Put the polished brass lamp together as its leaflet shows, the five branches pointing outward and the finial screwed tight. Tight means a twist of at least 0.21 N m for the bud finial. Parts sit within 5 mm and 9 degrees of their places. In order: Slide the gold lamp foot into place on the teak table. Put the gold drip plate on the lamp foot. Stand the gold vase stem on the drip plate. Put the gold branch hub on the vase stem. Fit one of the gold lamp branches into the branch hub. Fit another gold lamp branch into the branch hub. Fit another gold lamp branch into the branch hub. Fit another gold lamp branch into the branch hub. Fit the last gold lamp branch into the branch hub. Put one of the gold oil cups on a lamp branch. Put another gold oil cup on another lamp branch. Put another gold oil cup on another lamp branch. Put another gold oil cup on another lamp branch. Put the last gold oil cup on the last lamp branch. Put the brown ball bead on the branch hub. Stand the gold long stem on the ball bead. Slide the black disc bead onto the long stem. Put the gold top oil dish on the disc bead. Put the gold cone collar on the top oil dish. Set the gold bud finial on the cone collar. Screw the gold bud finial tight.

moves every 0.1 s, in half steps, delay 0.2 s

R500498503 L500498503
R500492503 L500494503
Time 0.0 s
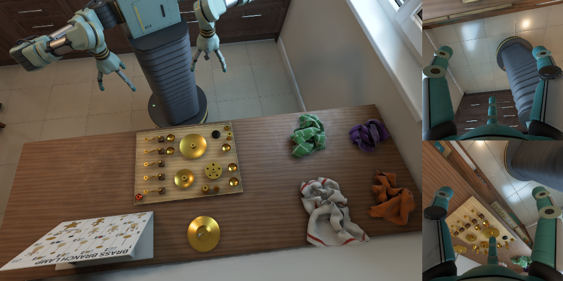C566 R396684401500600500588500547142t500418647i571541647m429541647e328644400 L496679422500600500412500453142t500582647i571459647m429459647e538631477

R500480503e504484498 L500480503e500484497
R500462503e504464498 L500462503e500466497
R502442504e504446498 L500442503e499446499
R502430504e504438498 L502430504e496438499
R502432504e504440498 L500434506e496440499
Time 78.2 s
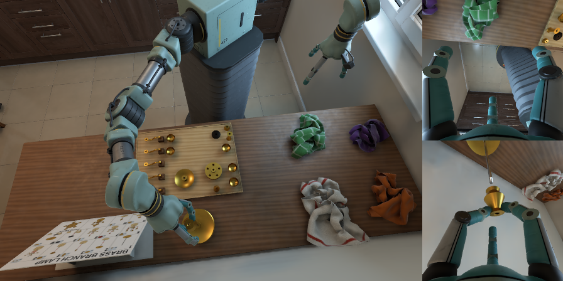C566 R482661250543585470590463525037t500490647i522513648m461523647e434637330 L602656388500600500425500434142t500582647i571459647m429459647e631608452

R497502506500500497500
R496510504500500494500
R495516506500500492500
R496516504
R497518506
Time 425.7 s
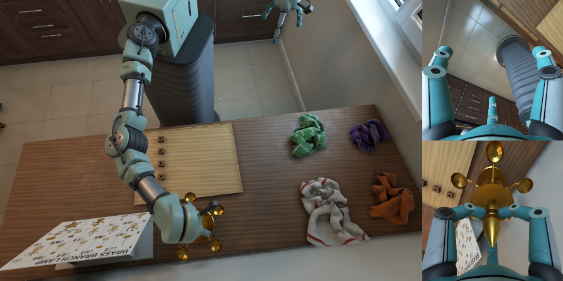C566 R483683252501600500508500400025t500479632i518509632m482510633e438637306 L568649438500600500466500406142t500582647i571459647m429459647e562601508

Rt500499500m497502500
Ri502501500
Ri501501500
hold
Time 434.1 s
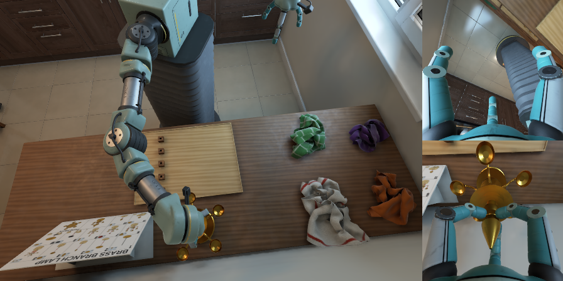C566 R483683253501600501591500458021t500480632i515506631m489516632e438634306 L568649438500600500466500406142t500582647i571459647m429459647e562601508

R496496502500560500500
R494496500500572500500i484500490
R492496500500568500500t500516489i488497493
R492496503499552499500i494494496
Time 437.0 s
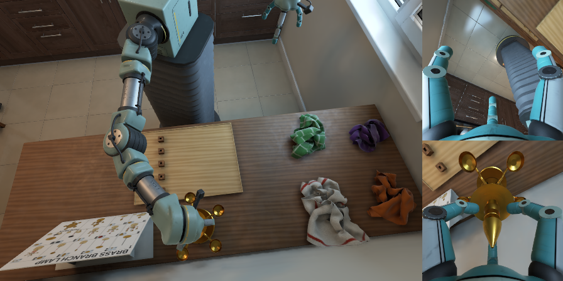C566 R483683252502600501560500420060t500464638i534519640m467519640e438635306 L568649438500600500466500406142t500582647i571459647m429459647e562601508

Ri503502502
hold
hold
Rt500499500
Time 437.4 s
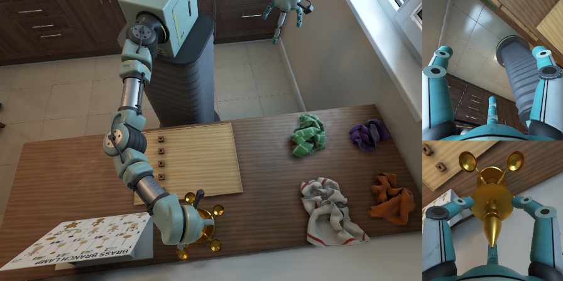C566 R483683252502600501560500420077t500454646i540523647m459523647e438635306 L568649438500600500466500406142t500582647i571459647m429459647e562601508

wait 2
R499492504
R499482504
R499468504
R499456504
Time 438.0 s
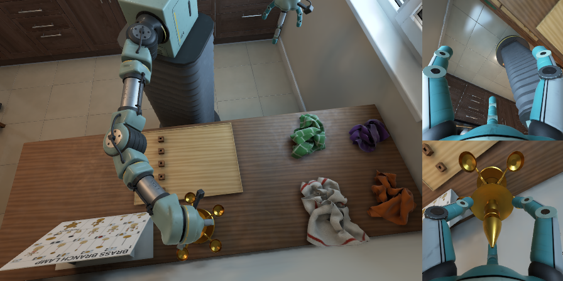C566 R483683252502600501560500420078t500453646i541523647m459523647e438635306 L568649438500600500466500406142t500582647i571459647m429459647e562601508

R499442504e515468498
R497426506e518454501 Le501500493
R496408510500498500500e514440502
R490396520500492500500
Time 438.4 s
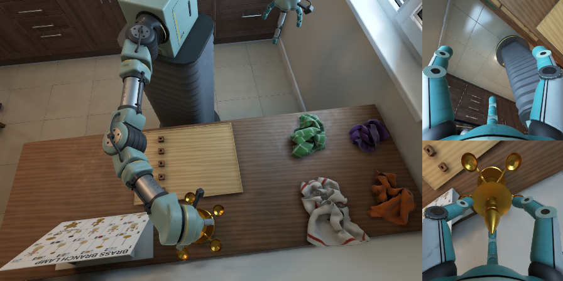C566 R483676252502600501560499420078t500453646i541523647m459523647e439631306 L568649438500600500466500406142t500582647i571459647m429459647e563601508

R482400538500482500500
R472426561499470501500
R464456578499460501500
R459478590499454501500
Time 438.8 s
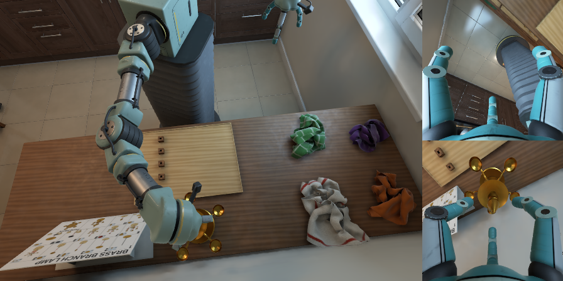C566 R482661255502600501564499423078t500453646i541523647m459523647e435623306 L568649438500600500466500406142t500582647i571459647m429459647e563601508

R458486594500450500500
R459488595501450501500
R459488595501450501500
R461488594501450501500
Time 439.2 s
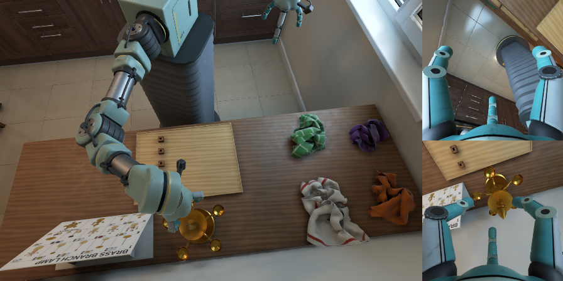C566 R476657269501600499581499442078t500453646i541523647m459523647e421625308 L568649438500600500466500406142t500582647i571459647m429459647e563601508

R462488592501452501500
R463488588501454501500
R466488580500460500500
R469490567500464500500
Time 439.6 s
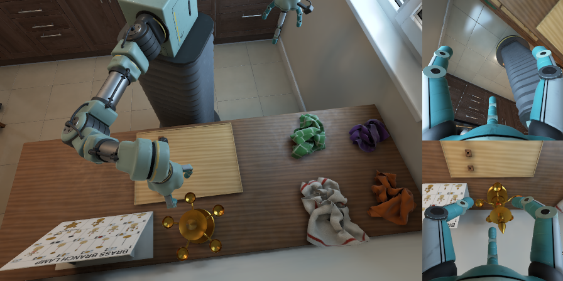C566 R470655283501600500594499466078t500453646i541523647m459523647e411628311 L568649438500600500466500406142t500582647i571459647m429459647e563601508

R476490554501472501500
R482492541501480501500
R489494527501486501500
R492496517
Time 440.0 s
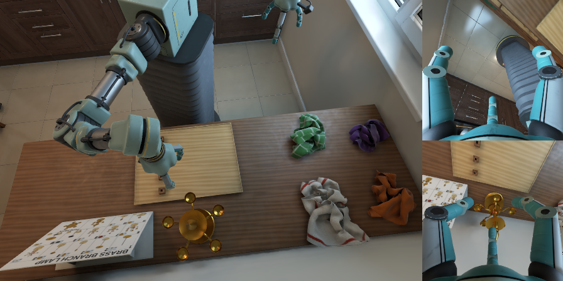C566 R465654293500600499599500485078t500453646i541523647m459523647e405628312 L568649438500600500466500406142t500582647i571459647m429459647e563601508

hold
R497496506
hold
hold
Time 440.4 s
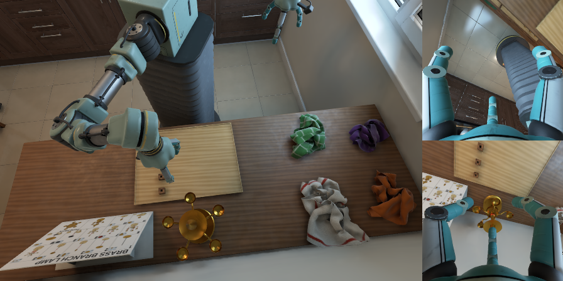C566 R464654296500600500599500489078t500453646i541523647m459523647e404628313 L568649438500600500466500406142t500582647i571459647m429459647e563601508

hold
hold
hold
hold
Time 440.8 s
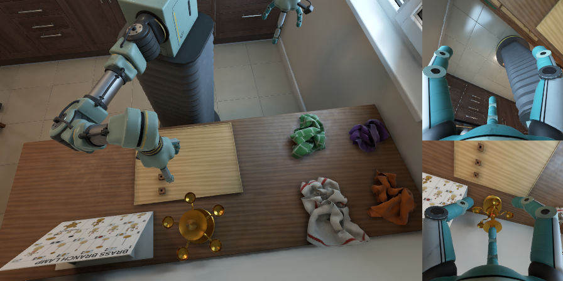C566 R464654296500600500599500489078t500453646i541523647m459523647e404628313 L568649438500600500466500406142t500582647i571459647m429459647e563601508

hold
hold
hold
hold
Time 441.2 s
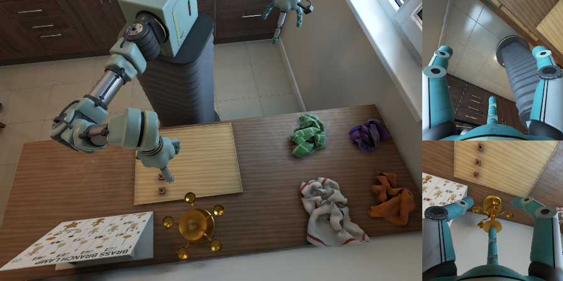C566 R464654296500600500599500489078t500453646i541523647m459523647e404628313 L568649438500600500466500406142t500582647i571459647m429459647e563601508

done
